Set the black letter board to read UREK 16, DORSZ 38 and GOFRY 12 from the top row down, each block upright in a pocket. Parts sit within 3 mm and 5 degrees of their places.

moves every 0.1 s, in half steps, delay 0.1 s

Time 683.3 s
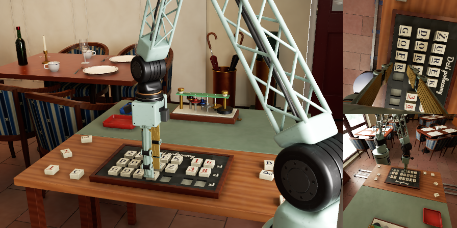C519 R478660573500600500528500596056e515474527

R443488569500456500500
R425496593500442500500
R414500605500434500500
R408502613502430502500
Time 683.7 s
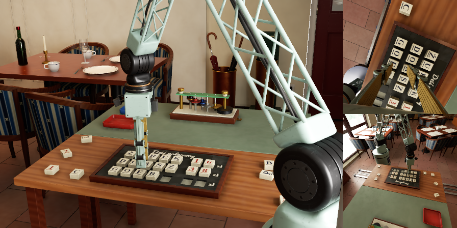C519 R466657589501600499493501600056e509482535

R408502613502430502500
R408502613504428504500
R408504611504428504500
R408502611504428504500
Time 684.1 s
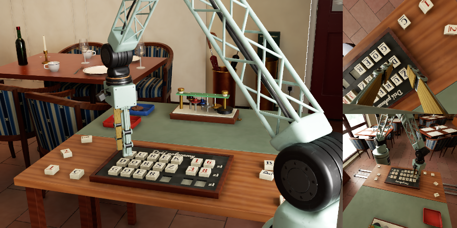C519 R449657610502600497451503587056e501493544

R408502613504430504500
R408504613506430506500
R408504613506430506500
R414504605504434506500
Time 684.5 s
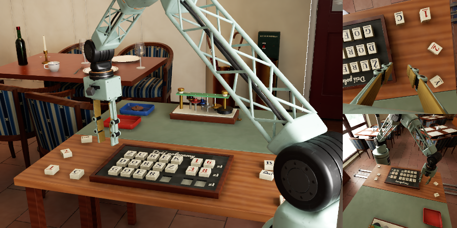C519 R431657632502600497415503552056e492511556

R421508597504440506500
R429510587506446506500
R435514577506452504500
R441516569506456504500
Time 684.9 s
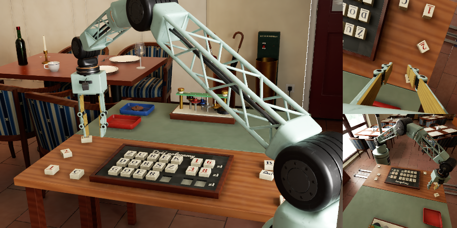C519 R413658654501600498400501506056e481541569

R453520555504466504500
R469518540504476504500
R482514522
hold
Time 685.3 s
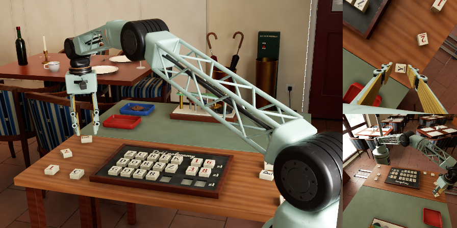C519 R406661664501600498401501485056e477557574

hold
hold
R500512502
R500522504
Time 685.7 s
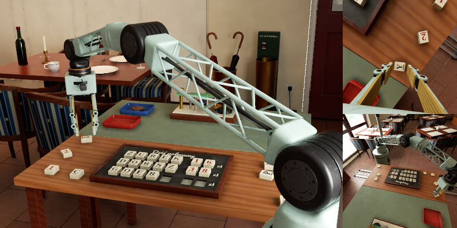C519 R405662665500600500401500484056e477557574

R500528504
R500526500
R500516500
R500508500
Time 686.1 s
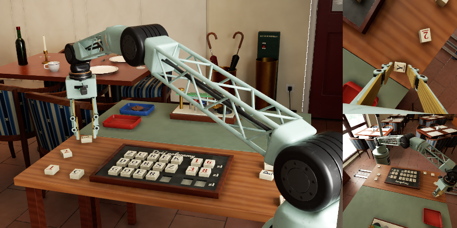C519 R405667665500600500401500484056e477560574

hold
hold
R500500500500498500478
hold
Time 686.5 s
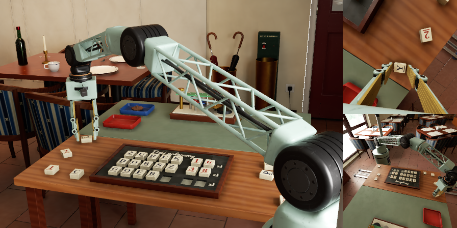C519 R405667665500600500401500484056e477559574

R500500500500500500500
hold
hold
hold
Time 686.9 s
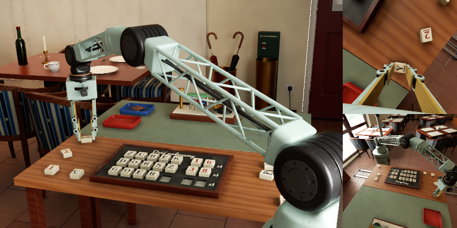C519 R405667665500600500401500483043e477559574

R500498500
R500484500
R502468498
R510454488500496500500
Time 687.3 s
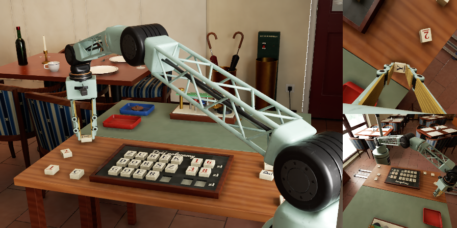C519 R405664665500600500401500483043e477558574

R522454476500492500500
R537460459500486500500
R551472443498482500500
R561484431498478498500
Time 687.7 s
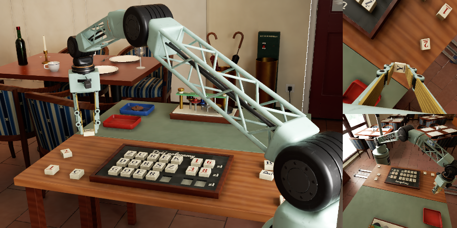C519 R412657657499600501403499474043e482537568

R569490423498474498500
R575496415498472498500
R585498405496470496500
R594498395496466496500
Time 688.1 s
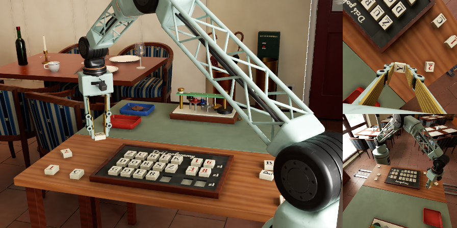C519 R425656643498600502409499458043e489519560

R598498391496464496500
R600498389496464496500
R600498389494464494500
R600498389494462494500
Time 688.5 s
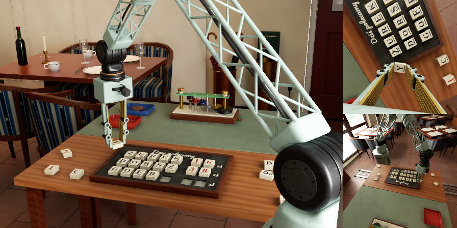C519 R447656617498600503425500434043e503493545

R600498389494462494500
R600500389494464496500
R600500389494464496500
R600500389494464496500
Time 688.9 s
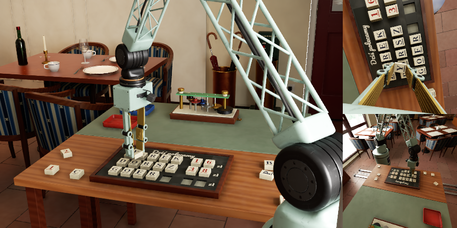C519 R468656594498600502445500417043e513479534

R594500395496464496500
R583500407496468496500
R567504425496474494500
R551510445494482494500
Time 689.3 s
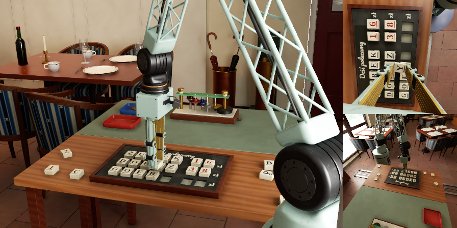C519 R485656574498600502465501406043e522470524

R531518466494488496500
R516522484496494498500
R506522494
R502520500
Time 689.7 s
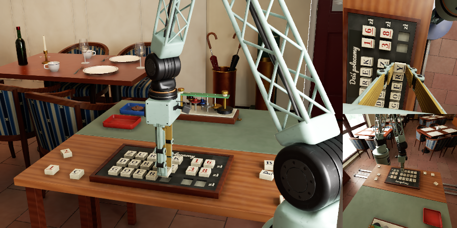C519 R490660569499600500471500404043e521470525

hold
R500504502
hold
hold
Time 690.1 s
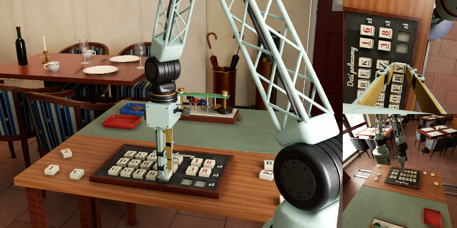C519 R490662569500600500470500404043e521471527

hold
R498502502
R498506502500498500500
R500510502
R500510500
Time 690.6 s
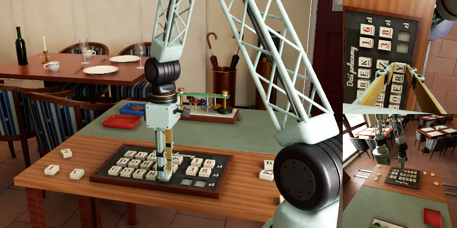C519 R490663570500600500471500404043e520472528

R500510500
R500510500
hold
hold
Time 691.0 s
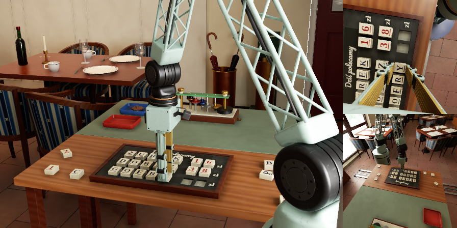C519 R490664570499600500471500404043e519473528

R500500500500500500513
hold
hold
hold
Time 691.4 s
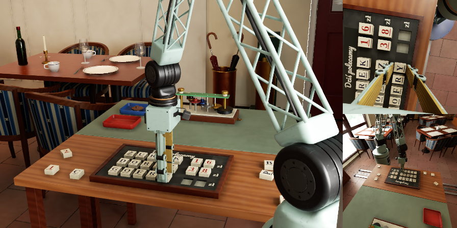C519 R490664570499600500471500404056e519473529

hold
R500492500
R500478500
R490470502
R474472508
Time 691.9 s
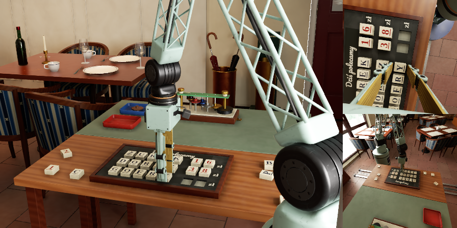C519 R490662570499600500471500404056e521471526

R446482513
R416488519
R386494526500498498500
R368498532
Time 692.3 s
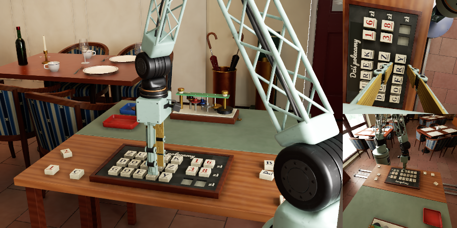C519 R477658573500600500471500404056e513473525

R359502534
R355502534500498504500
R358502532
R355502534
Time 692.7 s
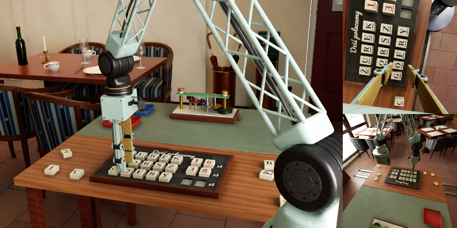C519 R448657580502600499472500404056e497483527

R355502534502498504500
R355502534
R355504534
R357506534502498506500
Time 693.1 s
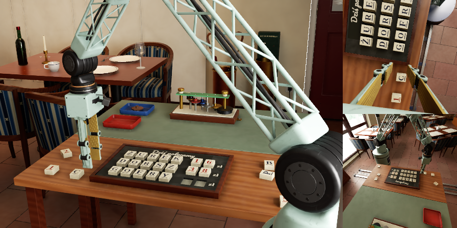C519 R419657587503600499473500404056e481497530

R368512532
R382516528
R410518523
R440518515
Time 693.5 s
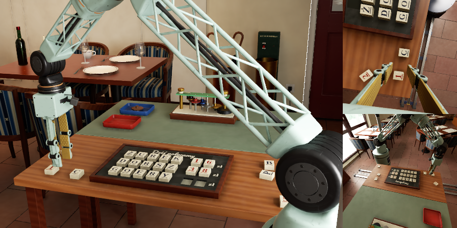C519 R395659592503600499474499403056e471509533

R470514510
hold
hold
hold
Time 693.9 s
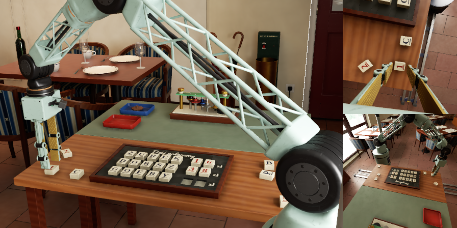C519 R387662594501600499474500403056e466515534

R500510500
R500522500
R500530500
R502526500
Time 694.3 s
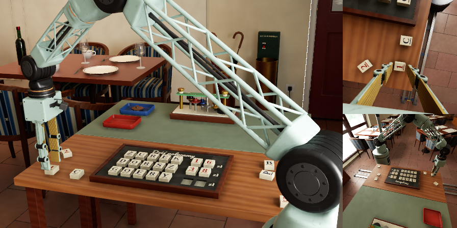C519 R387664594500600500474500403056e466516534

R502516500
hold
hold
hold
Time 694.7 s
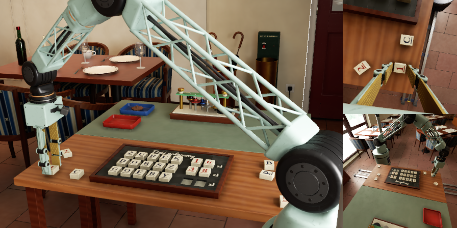C519 R387667594500600500474500403056e465517535

R500500500500500500478
hold
hold
hold
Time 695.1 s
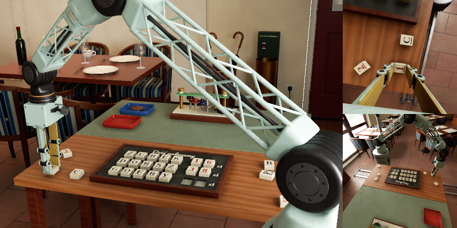C519 R387667594500600500474500403043e465517535

hold
hold
R500492500
R500478500
R506462498
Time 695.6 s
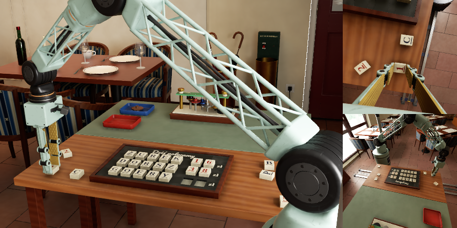C519 R387666594500600500474500403043e466516534

R520452494
R548454489
R578464481
R606480474
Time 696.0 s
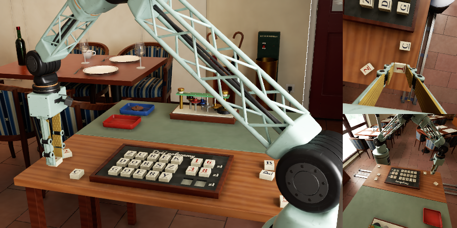C519 R396657592499600501474500403043e473505531

R626490468
R639496466498502496500
R643500466
R643500466
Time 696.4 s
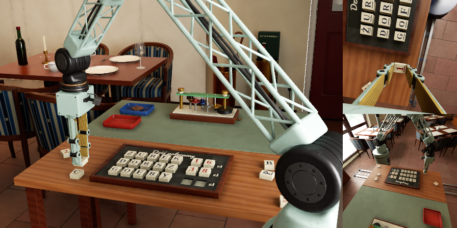C519 R423656585498600501473501404043e489490528

R643500466
R641498464498502494500
R643500466
R641500466
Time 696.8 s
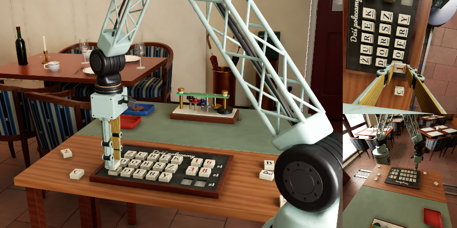C519 R452656578498600502472501404043e504478525

R643500466496502496500
R641500464
R643500466
R634500468
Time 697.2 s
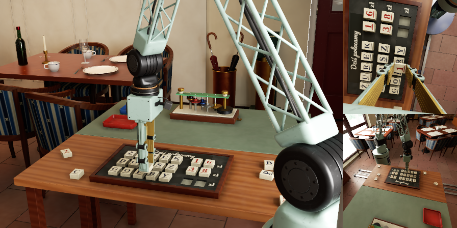C519 R481656570497600501472500404043e520470523

R624500470498502494500
R604502474
R578508481
R552516489
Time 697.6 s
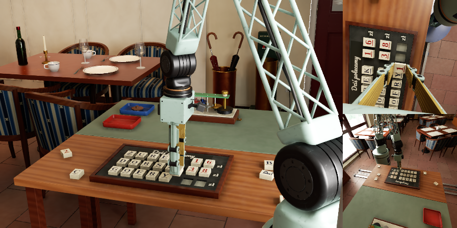C519 R503656565498600501471500404043e531465522

R530522494
R514524498
R504520500
R500512500
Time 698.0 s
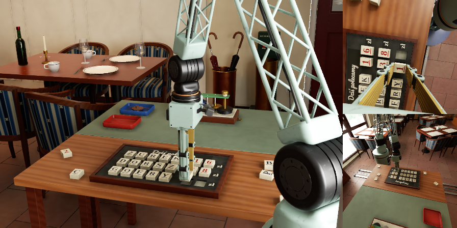C519 R508661564500600500471500404043e531467525

hold
hold
hold
R502502500
R502504502
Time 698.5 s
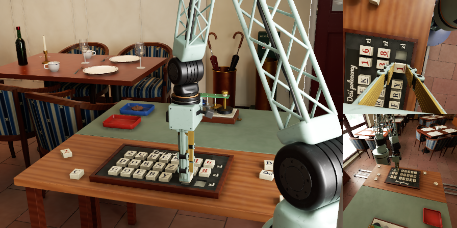C519 R507661564500600500471500404043e530467526

R502508502
R500508500
R500510500
R500510500
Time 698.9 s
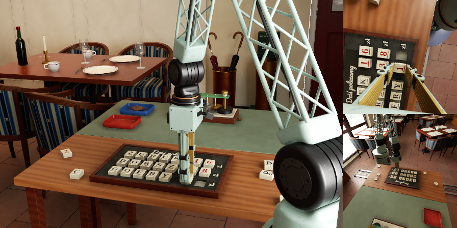C519 R508663564500600500471500404043e529469527

R500510500
hold
hold
R500500500500500500513
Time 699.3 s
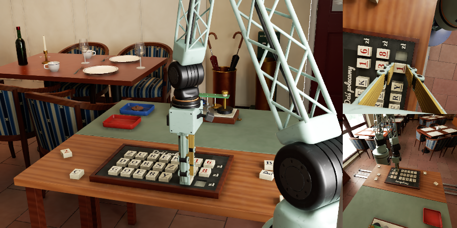C519 R508664564500600500471500404043e529469528

hold
hold
hold
hold
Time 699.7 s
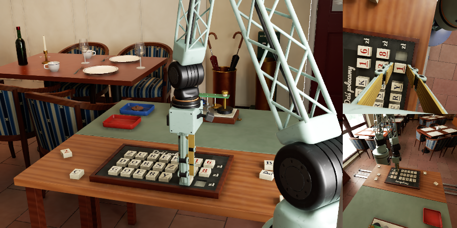C519 R508664564500600500471500404056e529469528

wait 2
R500488500
R498476502
R488470506500498500500
R474476514500496500500
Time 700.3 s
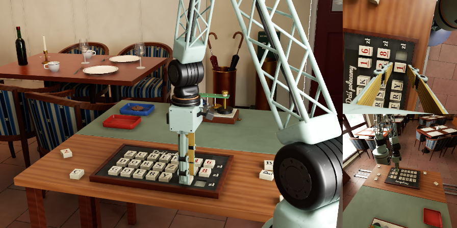C519 R507661564500600500471500404056e530467525

R448484529500490500500
R421488545500484500500
R395496558500480500500
R383500566500478500500
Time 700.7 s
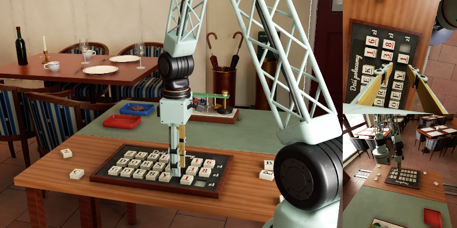C519 R498658570500600500477500403056e527468525

R375502572500476502500
R373502572502474502500
R373500570502474504500
R373502570502474504500
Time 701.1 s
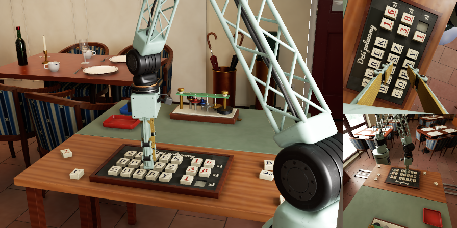C519 R470658586502600499496499400056e510480532

R375502572502476506500
R375502572504476506500
R375502572504476506500
R375502572504476506500
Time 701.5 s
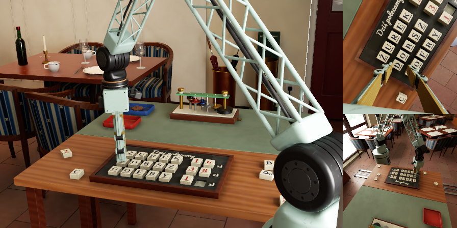C519 R444657600502600499514498401056e496492539

R373502572504474504500
R373502572504474504500
R373506572504476506500
R377508572502476506500
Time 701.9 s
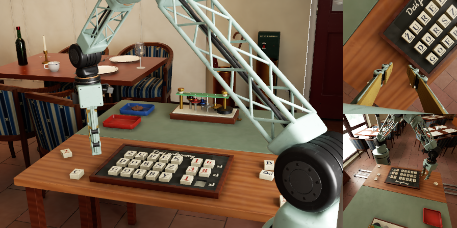C519 R418657615503600499532498405056e482510546

R383514566504478506500
R399520558504480506500
R427520543504486506500
R454518529504490506500
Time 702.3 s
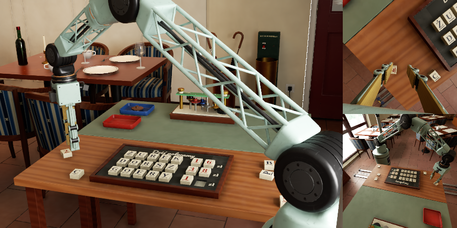C519 R396660627502600498546498411056e471531553

R478512514
R492506506
hold
hold
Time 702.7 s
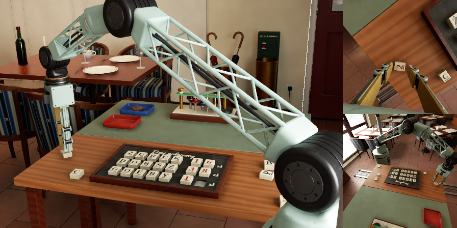C519 R392662630501600499548499412056e470533554

R500510500
R500520498
R500528500
R500526500
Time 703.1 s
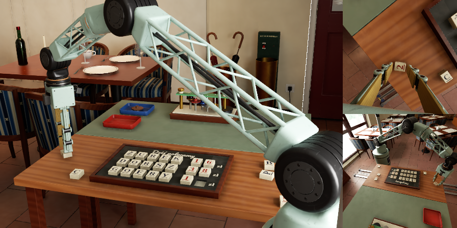C519 R392665630500600500548500412056e469534554

R500516500
hold
R500500500
hold
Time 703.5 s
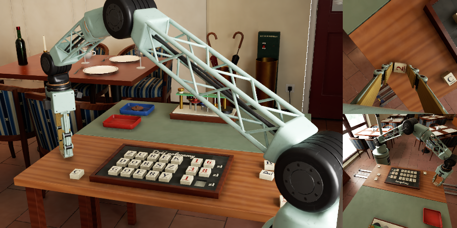C519 R392667630500600500548500412056e469535554

R500502500500500500478
hold
hold
hold
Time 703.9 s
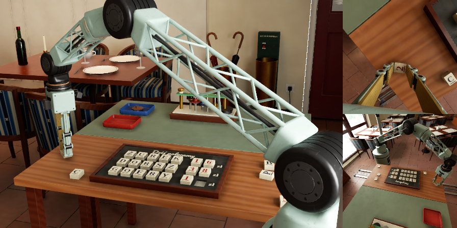C519 R392667630500600500548500412043e469535554

hold
hold
R500498500
R500484500
R502468498
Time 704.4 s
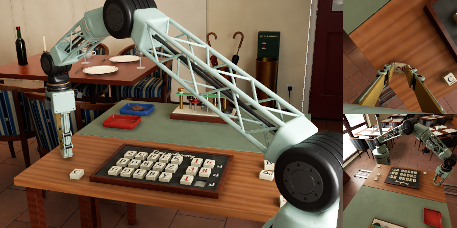C519 R392667630500600500548500412043e469534554

R514454492500502500500
R530452484500504500500
R560460469500510498500
R587472453498516498500
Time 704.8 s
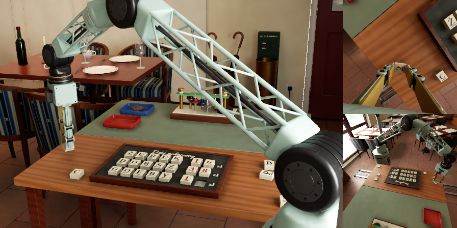C519 R398658627499600501545501411043e474523551

R611486440498520498500
R627492432496522498500
R633498428496524498500
R635498428496524496500
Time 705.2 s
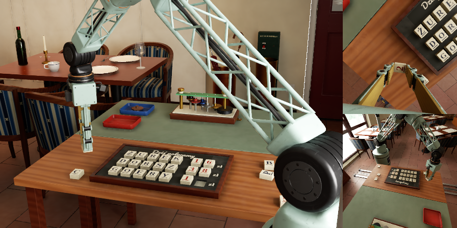C519 R419656615498600502533502406043e485506545

R633498428496524494500
R633500430494524494500
R633500428494524494500
R635500430496524494500
